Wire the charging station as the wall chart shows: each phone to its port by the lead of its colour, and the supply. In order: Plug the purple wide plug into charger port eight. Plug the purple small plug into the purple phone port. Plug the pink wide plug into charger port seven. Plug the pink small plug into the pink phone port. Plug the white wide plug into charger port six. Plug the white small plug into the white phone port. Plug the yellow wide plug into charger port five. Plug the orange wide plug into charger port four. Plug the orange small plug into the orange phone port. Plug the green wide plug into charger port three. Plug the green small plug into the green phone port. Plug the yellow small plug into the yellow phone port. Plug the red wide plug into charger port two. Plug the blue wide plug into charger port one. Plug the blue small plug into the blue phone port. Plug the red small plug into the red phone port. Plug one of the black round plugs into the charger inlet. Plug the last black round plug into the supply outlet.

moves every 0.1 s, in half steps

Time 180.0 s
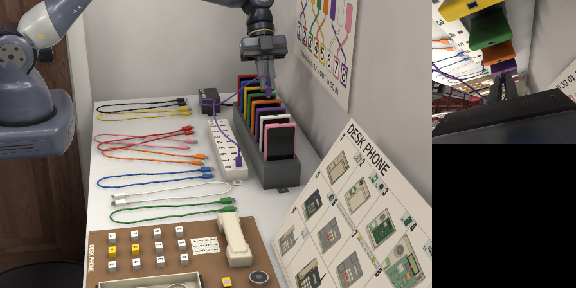C526 R535639598510579440599500516011e453560619

R498498494
R500500490
R501500488498500500500
R501500488
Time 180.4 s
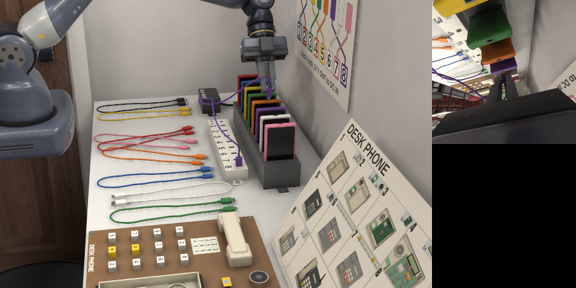C526 R536639596509579440599500516011e453560619

R501500488
R501502488
R502502490
R500502490498498498500
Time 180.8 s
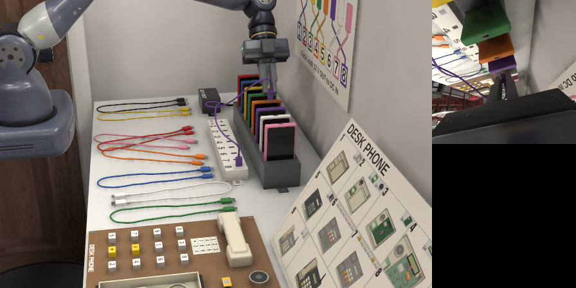C526 R536640594509579439599500516011e454560618

R500504490
R500506492
R500508494
R498508496498500500500
